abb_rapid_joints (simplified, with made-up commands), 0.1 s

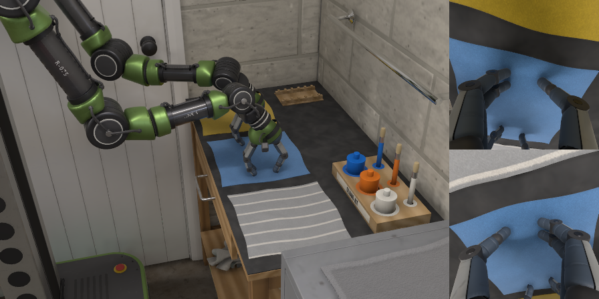R joints -7 15 81 -14 -58 -158, 623 -176 818, -1 0 -100, -98 19 1, 44, tips 0 -31 146, 12 30 147, -12 30 147. L joints -26 24 68 -22 -59 -143, 628 -4 820, -1 0 -100, 100 9 -1, 43, tips 0 31 145, 12 -30 147, -12 -30 147. Torso joints 658. Base. Camera 279 -1358 1649, 16 83 -53, 97 -22 -5
T_ROB_R: MoveAbsJ [-7.1,15.0,80.5,-13.8,-58.3,-158.5], v10, fine, tool0;
T_ROB_R: g_MoveTo 44.2;
T_ROB_R: Set_thumb [0.0,-31.2,145.8];
T_ROB_R: Set_index [11.5,30.0,146.8];
T_ROB_R: Set_middle [-11.5,30.3,147.1];
T_ROB_L: MoveAbsJ [-25.8,24.0,67.7,-22.4,-58.6,-143.1], v10, fine, tool0;
T_ROB_L: g_MoveTo 43.3;
T_ROB_L: Set_thumb [0.0,30.7,145.5];
T_ROB_L: Set_index [11.5,-29.7,146.8];
T_ROB_L: Set_middle [-11.5,-29.7,146.8];
Set_torso [658.3];
Set_base [0.0,0.0,0.0];

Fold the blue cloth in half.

T_ROB_R: MoveAbsJ [-7.2,15.1,79.8,-13.9,-57.7,-158.2], v30, fine, tool0;
T_ROB_R: g_MoveTo 44.3;
T_ROB_R: Set_thumb [0.0,-31.3,145.7];
T_ROB_R: Set_index [11.5,30.1,146.7];
T_ROB_L: MoveAbsJ [-25.7,24.1,67.3,-22.4,-58.3,-143.0], v20, fine, tool0;
T_ROB_L: g_MoveTo 43.5;
T_ROB_L: Set_thumb [0.0,31.2,145.3];
T_ROB_L: Set_index [11.5,-29.6,146.6];
T_ROB_L: Set_middle [-11.5,-29.6,146.6];
Set_base [-0.1,0.0,0.0];
